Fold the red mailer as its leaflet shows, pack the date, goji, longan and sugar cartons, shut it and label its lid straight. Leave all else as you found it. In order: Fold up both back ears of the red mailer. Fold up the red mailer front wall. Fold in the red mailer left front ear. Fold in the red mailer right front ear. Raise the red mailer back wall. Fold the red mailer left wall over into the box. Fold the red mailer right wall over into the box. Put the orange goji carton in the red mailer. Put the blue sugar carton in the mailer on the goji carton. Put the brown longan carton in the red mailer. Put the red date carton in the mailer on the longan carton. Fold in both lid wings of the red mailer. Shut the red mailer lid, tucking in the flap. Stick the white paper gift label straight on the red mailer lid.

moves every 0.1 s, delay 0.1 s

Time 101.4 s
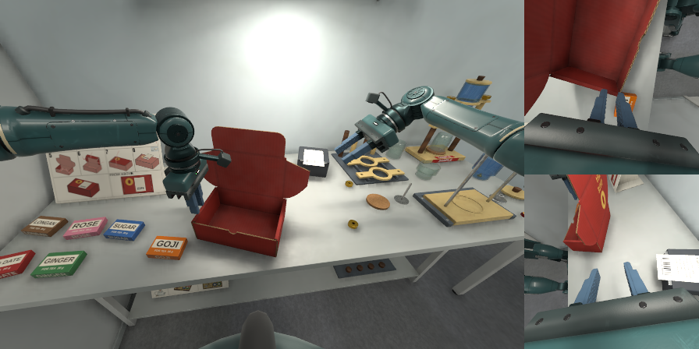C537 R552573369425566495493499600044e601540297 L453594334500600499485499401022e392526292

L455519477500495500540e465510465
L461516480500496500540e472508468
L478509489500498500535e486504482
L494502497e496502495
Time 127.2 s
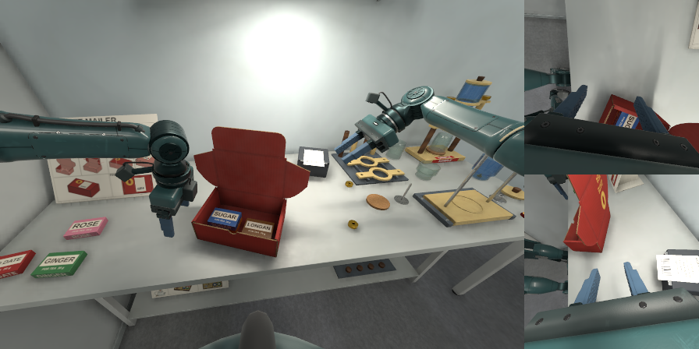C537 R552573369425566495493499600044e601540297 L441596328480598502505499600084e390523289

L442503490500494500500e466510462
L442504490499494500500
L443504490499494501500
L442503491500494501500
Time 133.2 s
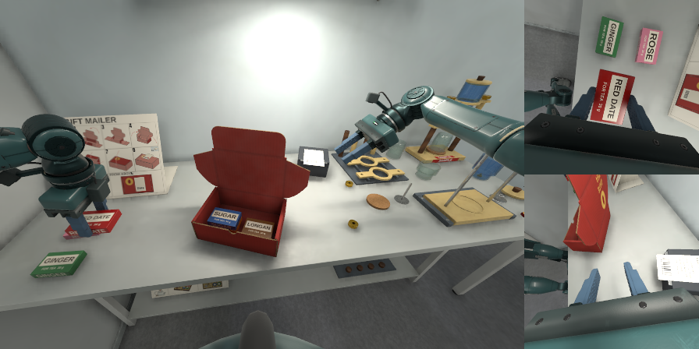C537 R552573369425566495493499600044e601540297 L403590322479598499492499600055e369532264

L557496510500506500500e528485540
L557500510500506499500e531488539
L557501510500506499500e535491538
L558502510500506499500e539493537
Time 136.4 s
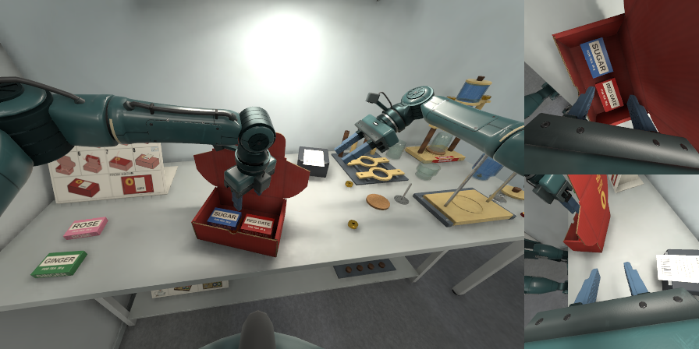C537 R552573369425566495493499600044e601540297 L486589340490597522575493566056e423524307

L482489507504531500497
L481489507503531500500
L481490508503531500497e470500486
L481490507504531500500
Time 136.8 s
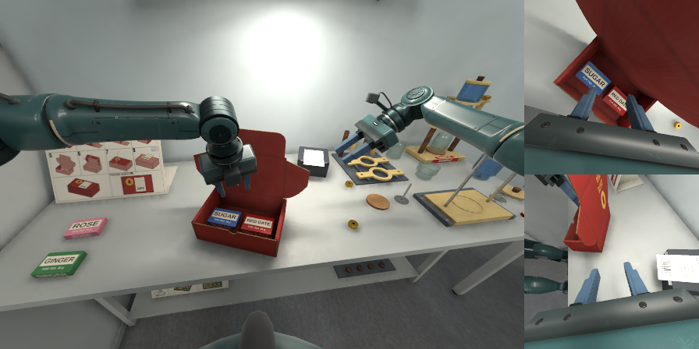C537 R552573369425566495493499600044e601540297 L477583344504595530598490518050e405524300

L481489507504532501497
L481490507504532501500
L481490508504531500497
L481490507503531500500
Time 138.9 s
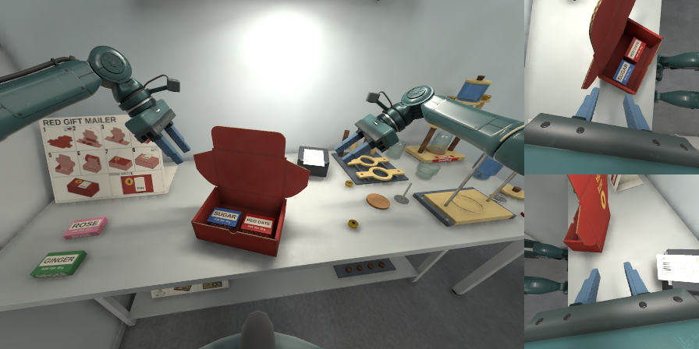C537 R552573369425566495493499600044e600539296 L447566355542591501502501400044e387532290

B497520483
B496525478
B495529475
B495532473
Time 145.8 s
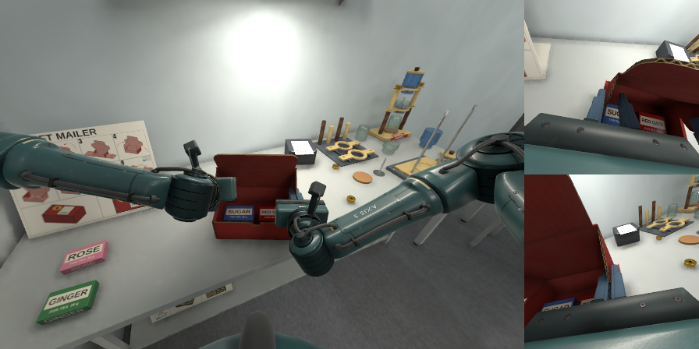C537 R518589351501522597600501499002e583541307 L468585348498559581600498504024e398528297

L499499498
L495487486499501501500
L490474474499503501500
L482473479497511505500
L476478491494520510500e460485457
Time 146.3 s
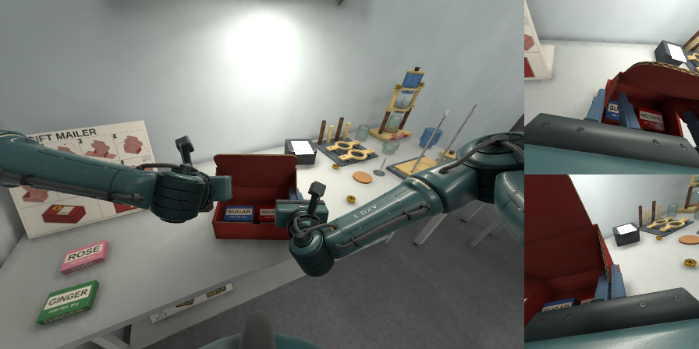C537 R518589351501522597600501499002e583541307 L465577341501560580600500499024e390523290

L475480502493525512500e461489453
L479479508493526512500
L487480516493526512500
L496480522493526512500
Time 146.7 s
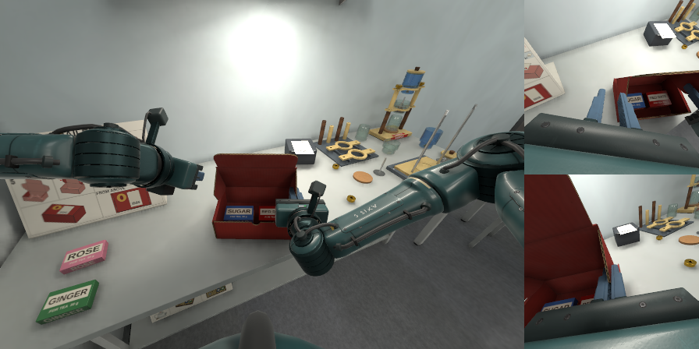C537 R518589351501522597600501499002e583541307 L455568343517570570592515463024e377519274

L502479526493526512500
L506480526493526512540
L508482526493526512540
L510484524493526512540
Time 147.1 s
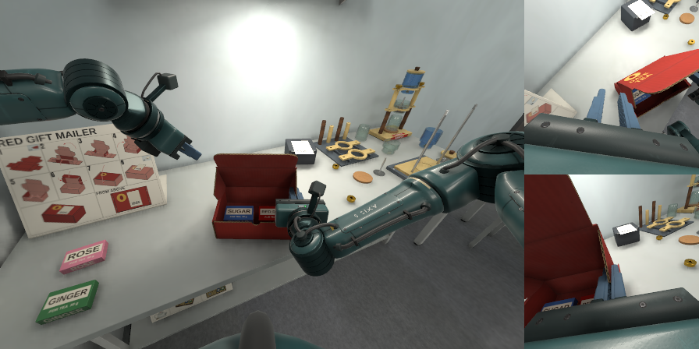C537 R518589351501522597600501499002e583541307 L456560352527579555571522433024e381516277

L517487519494526511540
L525492513494526511540e535492528
L531498506493527512540e540493528
L533502501494525512540e540497526
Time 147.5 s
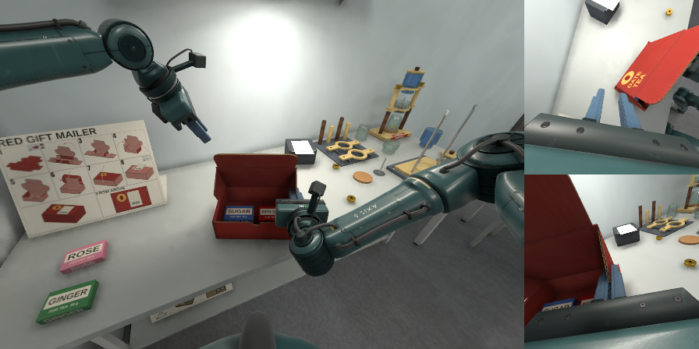C537 R518589351501522597600501499002e583541307 L465554361531590531530522407035e398512291

L538504498495520509534e539497521
L541505496497513506500
L530508489498507504500
L516512482498502503500
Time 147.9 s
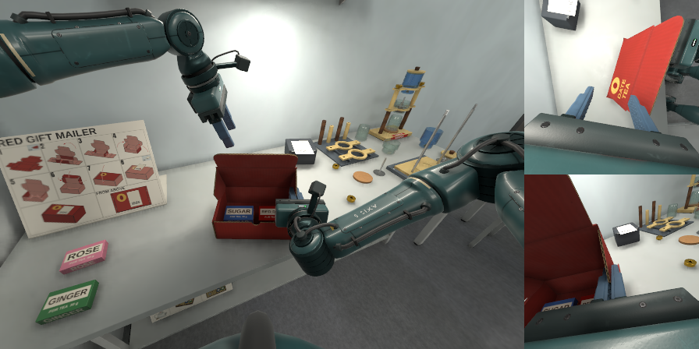C537 R518589351501522597600501499002e583541307 L479556360526595518503518402067e411511298

L509514480495499505500
L510516482492498509500
L512520484490499511500
R501501501 L511525487490499510500e528503510
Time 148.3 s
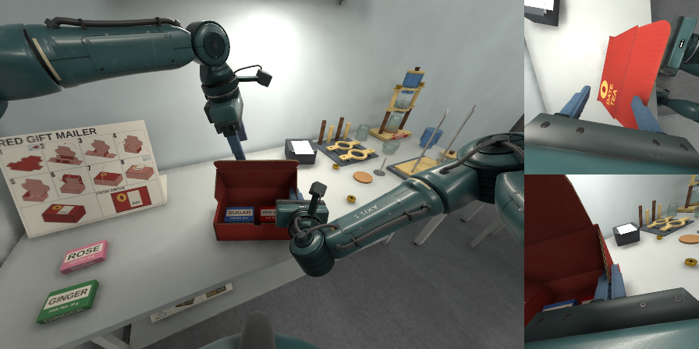C537 R518589351501522597600502499002e583541307 L485561352518598511501511401073e417511300

L509529492489499508500e526508510
L507531497489499506500
L506531503489500504500
L505529507489500504480
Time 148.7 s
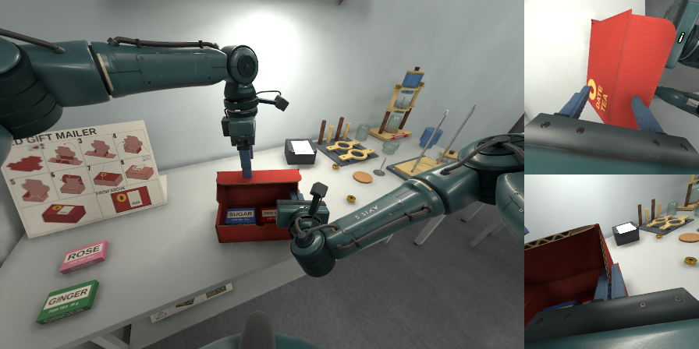C537 R519590351501523597600503498002e583541307 L488573348503600491501491400074e431517306

L503521504493499502500
L502511498498499500481
L500504498503499500500
L500503501507500500495
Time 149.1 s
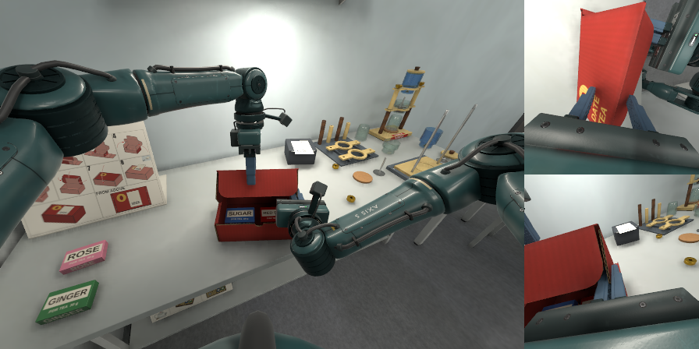C537 R518590351501523597600502498002e583541307 L490579348500598482501482402051e434520307

L500504503508500499500
L499504504508500499500
L499504503506499500500
hold
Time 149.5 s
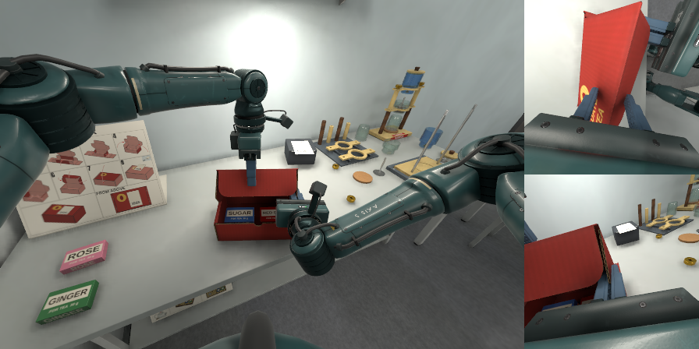C537 R518590351501523597600502498002e583541307 L490579349500600492500492400048e431518306

hold
hold
R500500500500501500520
hold
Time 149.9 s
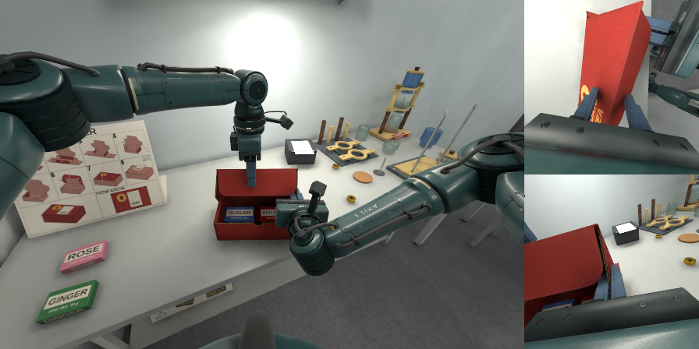C537 R518590351501524597600502498002e583541307 L490580349500600493501493400047e431518306

L499502502501500499497
Le500497499
R500499495 L499501502500500500500
R500496484e499497501
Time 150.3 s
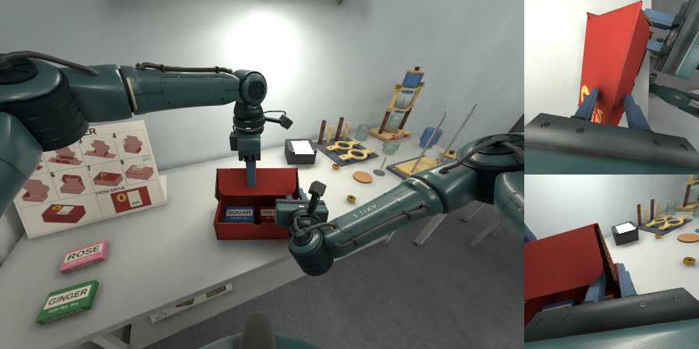C537 R518589351502524597600502497022e583541307 L490579349501600493501493400046e431518306

R500494476e497499501
R499493473e497501502
R510495479500499497514e504498497 L499505498505500501500
R531500491501498493500e527495487 L499511492514500501500
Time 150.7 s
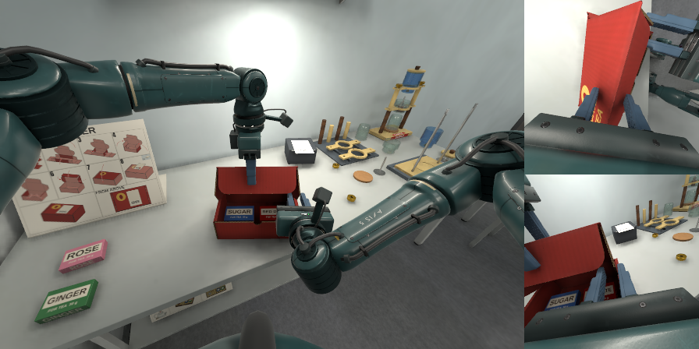C537 R518587341502524597600502498022e582541308 L490579349500600493501493400045e431517306

R546506504501497487500e549500475 L499516488520500501500
R549510515502496479500e554507468 L499518487522499500500
R545514525502496474500e546512468 L498521487521499500500
R535514534502495472500e532510475 L498521490521500501500
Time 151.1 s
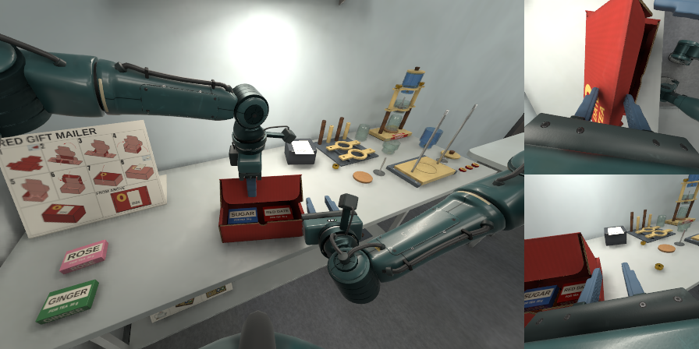C537 R535589342502521598598482502036e599541298 L490584345500598519501519402046e424511303

R522513542502494472500e517511485 L498521491521500501500e502495498
R508510548502494473500e502513497 L499521492521500500500e511495500
R499507551502494473500e489508509 L500519493516500500514
R494506552502494472500e482507515 L500512492505501500500
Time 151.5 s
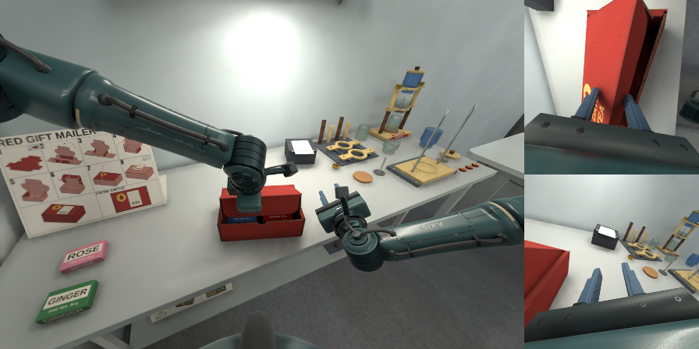C537 R545595363502517599579439509036e606547293 L490594340500585553501553415046e427507301

R492506552502494473500e479505517 L500507492496501500521
R492507552502494473500e475502519 L500506492491500500500
R492505552503494472500e474501518 L501507491488500500508
R492504552502494472500e471504518 L500509491486500500500
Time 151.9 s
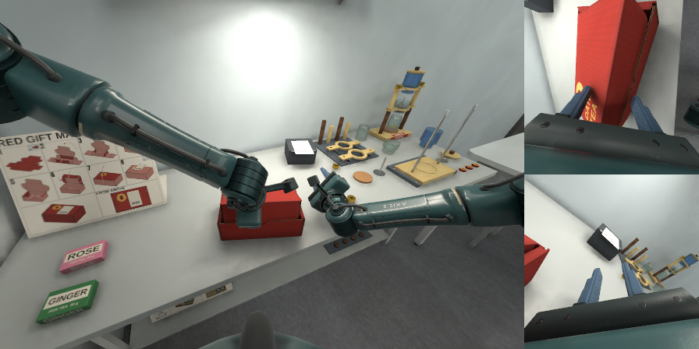C537 R543597385500513599546412511036e596549300 L490597336500588548501548412076e427508301

R491505553502494473500 L500510492485500500500
R491505552502494473500e466509516 L500510494485500500500
R492504541502495478500e471510512 L500510496486500500500
R495502521501497489500e484505506 L500510497488500500500
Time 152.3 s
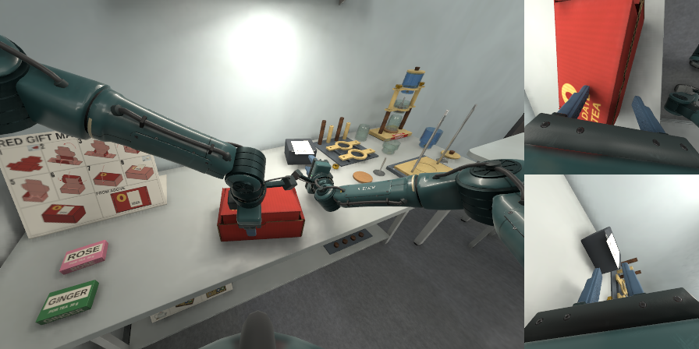C537 R540600407496510599505401511036e583552307 L490601333500596529501529404076e425513303

Re495502502 L500509498490500500500
L500507499494500500500
L500504500497500500500
L500502500
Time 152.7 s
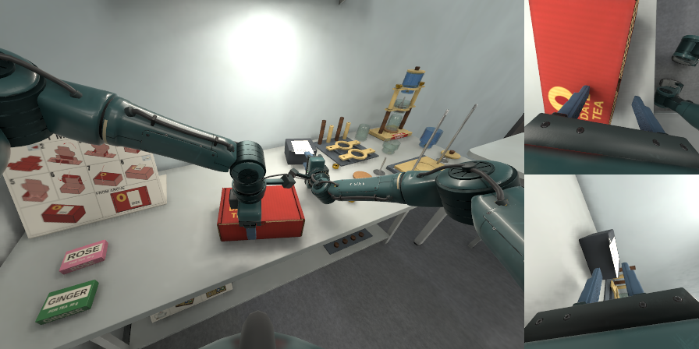C537 R540600410495510599499401510036e582552307 L490603333500598519501519402076e425516305

L500499500
L500492500
L501481504499500499460
L502469511499500500460
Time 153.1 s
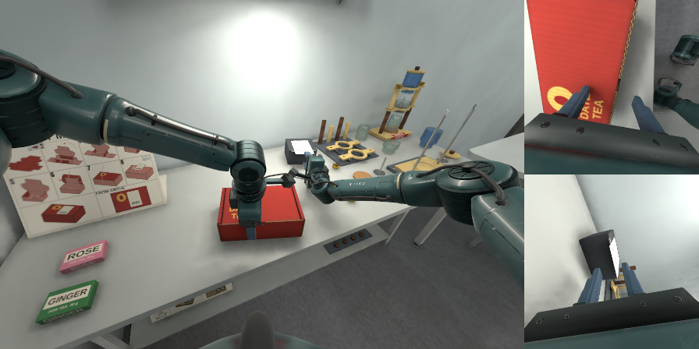C537 R539600410495510599500401510036e581552307 L490601333500598518501518402076e424515304

L505468522499500500460e505491497
L509480534499500500460e514500503
L511491543499500500460e521511508
L512496546499500500460e526516510
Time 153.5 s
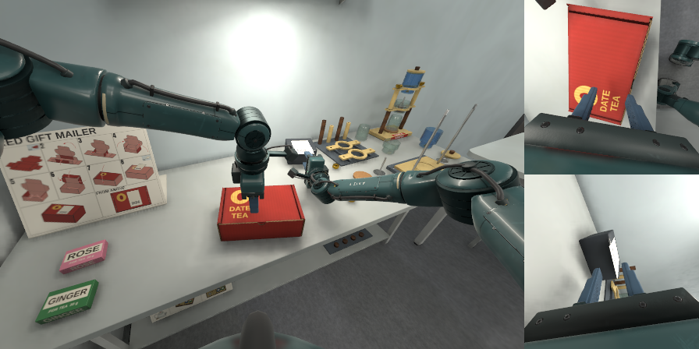C537 R539600410495510599500401510036e581552307 L492591342500599516501516401047e427513304

L512496547499500500462e530518509
L512496547499500500500e535520507
L509497538
L504499519
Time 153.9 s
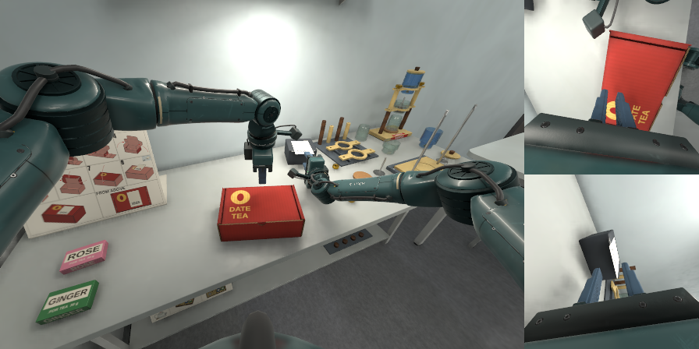C537 R539600410495510599500401510036e581552307 L497589363500599514501514401011e440522308

L501500505
hold
hold
R500500500
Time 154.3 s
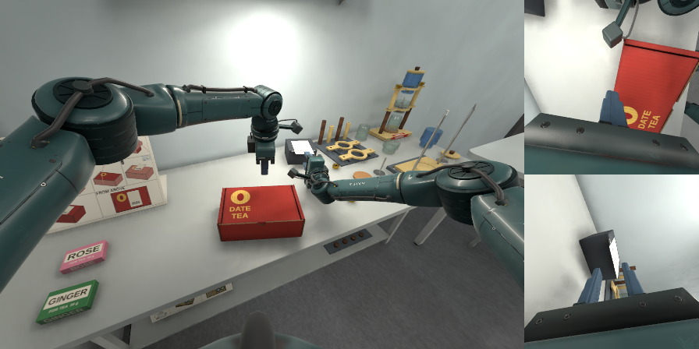C537 R539600410495510599500401510036e581552307 L498589368500599514501514401000e444524308

hold
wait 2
R500499506
R500499513
R499500516
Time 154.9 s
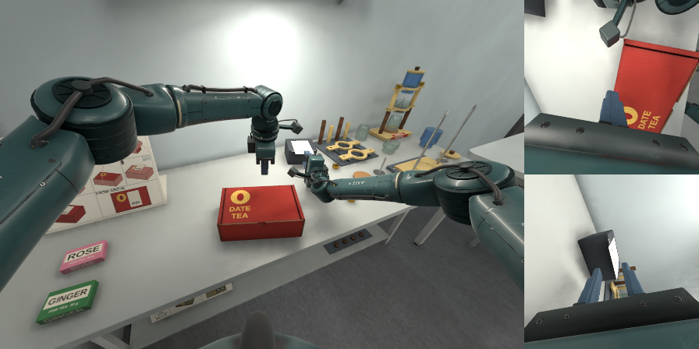C537 R539600413495510599500401510036e580553308 L498589368500599514501514401000e444524308

R499500515
R499500514
R500500513
R499500513
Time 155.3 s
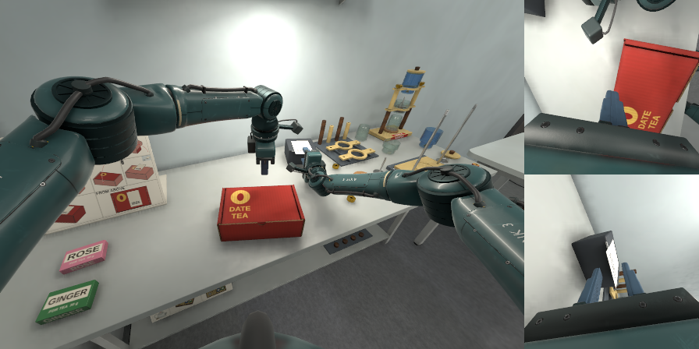C537 R539600419495510599500401510036e574556309 L498589368500599514501514401000e444524308

R499500512
R500500507
R500500502
hold
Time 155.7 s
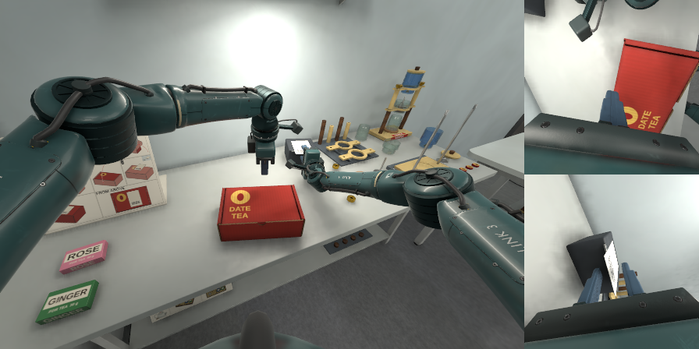C537 R539600423495510599500401510036e571557310 L498589368500599514501514401000e444524308

R500500500500500500494
hold
hold
R500500500500500500494
hold
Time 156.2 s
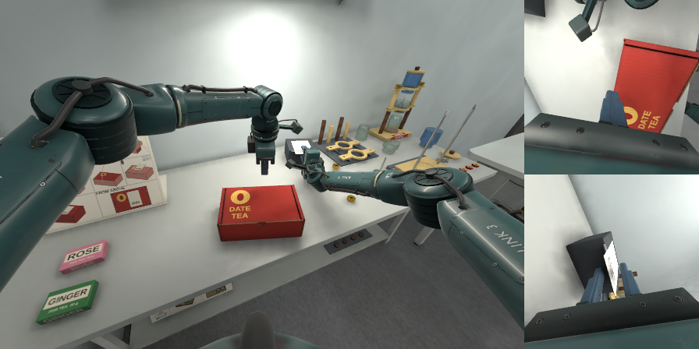C537 R539600423495510599500401510026e571557310 L498589368500599514501514401000e444524308

R500500500500500500494
hold
R500500500500500500494
hold
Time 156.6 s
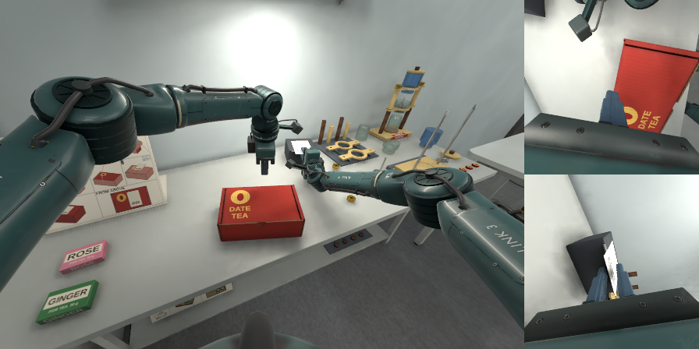C537 R539600423495510599500401510018e571557310 L498589368500599514501514401000e444524308

R500500500500500500496
hold
R500500500500500500497
hold
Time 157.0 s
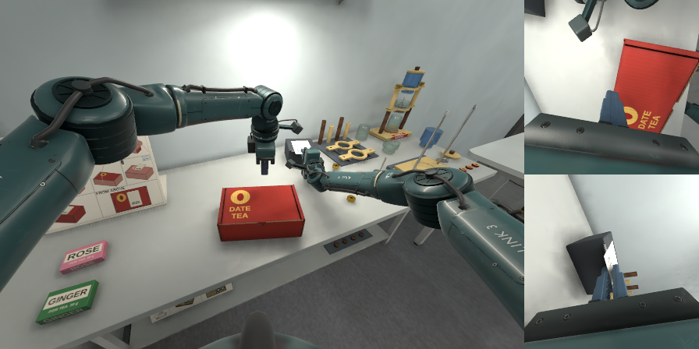C537 R539600423495510599500401510002e571557310 L498589368500599514501514401000e444524308

hold
hold
hold
R500496496
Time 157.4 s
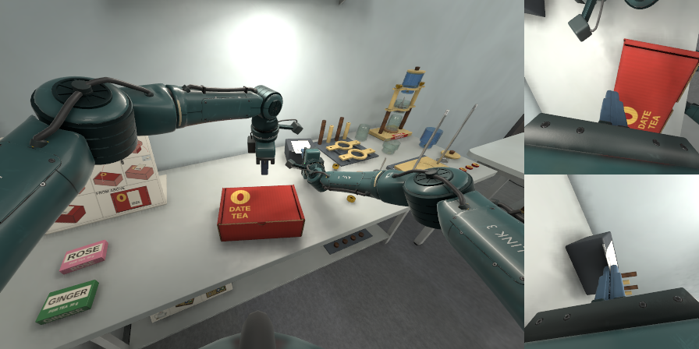C537 R539599423495510599500400510000e571557310 L498589368500599514501514401000e444524308

R500488492
R500471483e523470497
R499461473
R497469460
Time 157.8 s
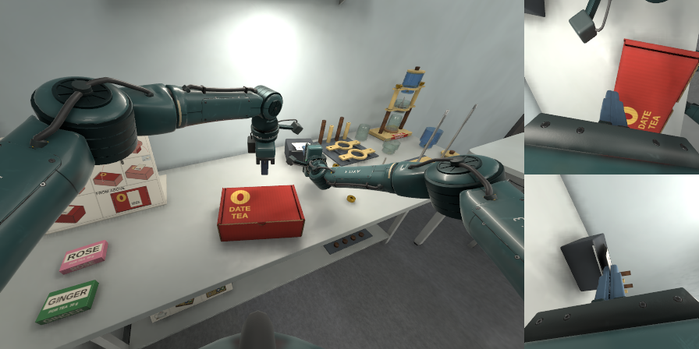C537 R538589415495510599500401510000e581547308 L498589368500599514501514401000e444524308

R495484450e531478487 Le500501500
R493493445e526485487
R493497443e522492488
R493499443e522501487 L500499500
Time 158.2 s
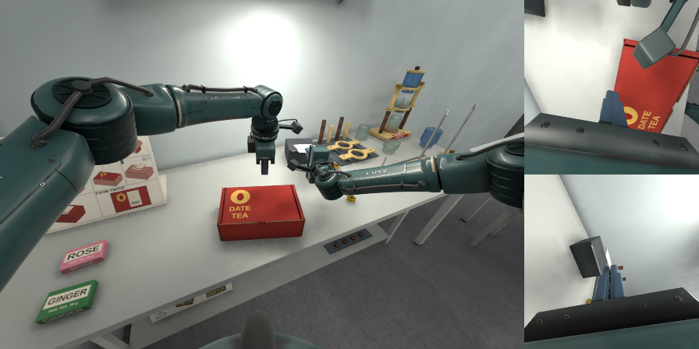C537 R536584392495510599500401510000e593540302 L498589368500599514501514401000e444524308

R493500443501499500500e523509486
R493500443
R492498443
R492500443e507507495
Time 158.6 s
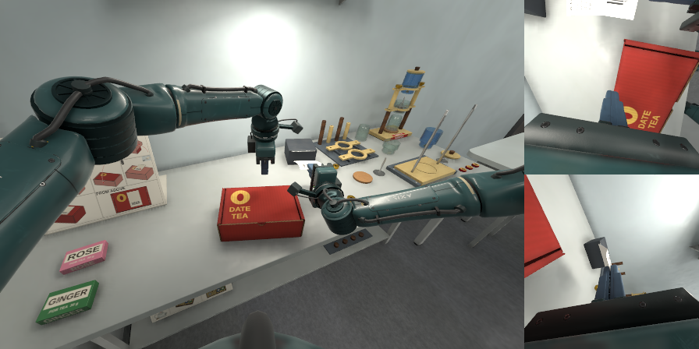C537 R533584367494510599499400510000e601543297 L498589368500599514501514401000e444524308

R491500445e502507499
R484500446501499500500e492510506
R474499452e481519513
R461499465e466530519
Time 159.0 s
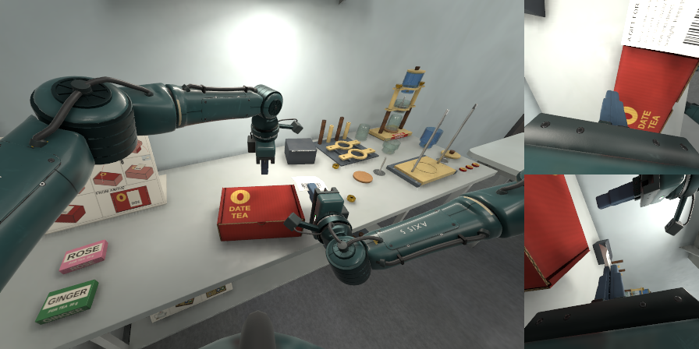C537 R527584346493509599499400509000e600545298 L498588368500599514501514401000e444524308

R450500479e451527525
R444501490501500500500e442522524
R446500496e445516518
R467500499e466508509
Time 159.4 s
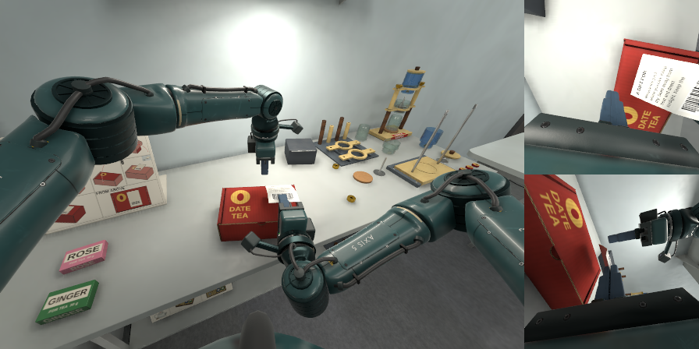C537 R506584338493509599499400509000e581556307 L498588368500599514501514401000e444524308

R489500500
hold
hold
R500507505497499500500
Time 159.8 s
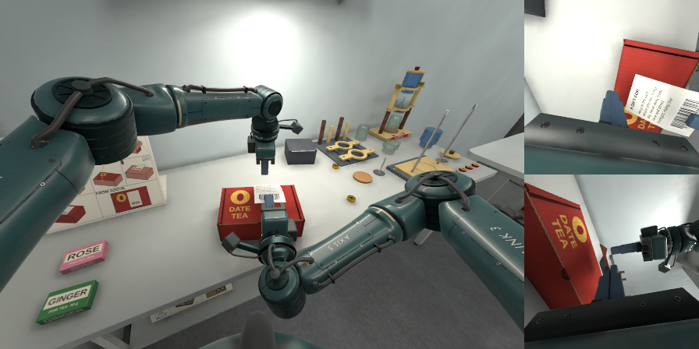C537 R500584338493509599499400509000e572559309 L498589368500599514501514401000e444524308

R499514509495498500500 L500501499
R500522507496499500500 L501503492500498500500
R500526502 L501506485500497500500
R500523500 L500511486500496500500
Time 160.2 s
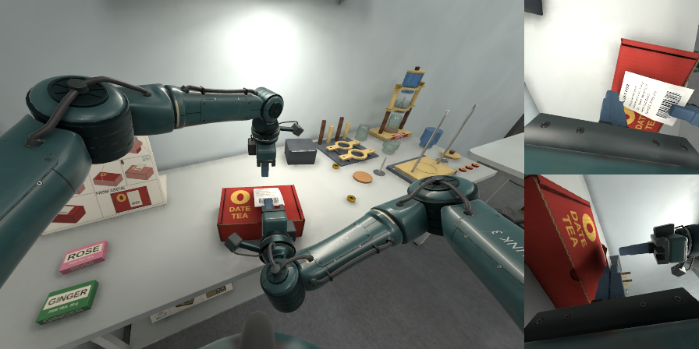C537 R500593340492514599499401514000e573562308 L498590364499599514504514401000e442523308

R500517500e497507499 L500517491500496500500
R500510500e497502500 L501522496
L500523499499499500500
L500520500
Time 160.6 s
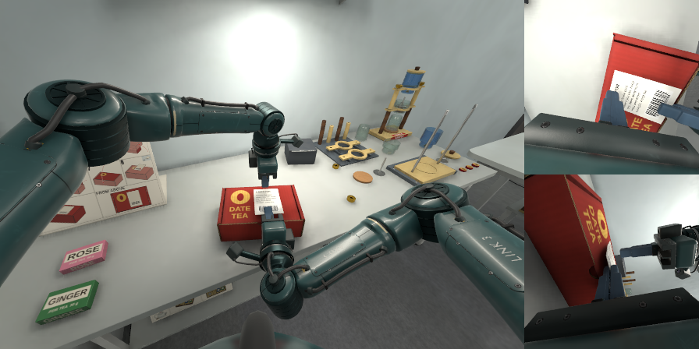C537 R500597340492514599499401514000e572564308 L498599362499599514507514401000e441527309

L500514500
L500506500
L500504500
L500504500500500500500
